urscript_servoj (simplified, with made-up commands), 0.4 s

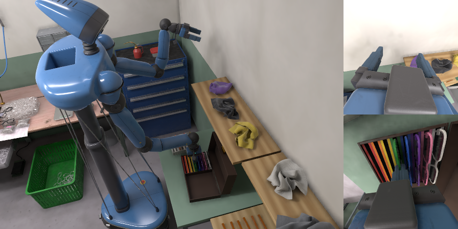R joints -5 9 72 0 -81 -78, 479 -181 54, 0 0 -100, 99 -13 0, 4. L joints 13 52 116 31 -102 -7, 676 234 743, 87 -32 -37, -35 -94 0, 94. Torso joints 801. Base. Camera 167 -1257 1463, 13 74 -66, 96 -26 -9
right: servoj([-0.0869, 0.1535, 1.2641, 0.0010, -1.4156, -1.3537])
right: rq_move(244)
left: servoj([0.2218, 0.9150, 2.0201, 0.5421, -1.7772, -0.1143])
left: rq_move(0)
set_torso([0.801])
set_base([0.000, 0.000, 0.0000])

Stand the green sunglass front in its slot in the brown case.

right: servoj([-0.0873, 0.1592, 1.2344, 0.0010, -1.3907, -1.3534])
right: rq_move(242)
set_base([0.000, 0.000, -0.0001])
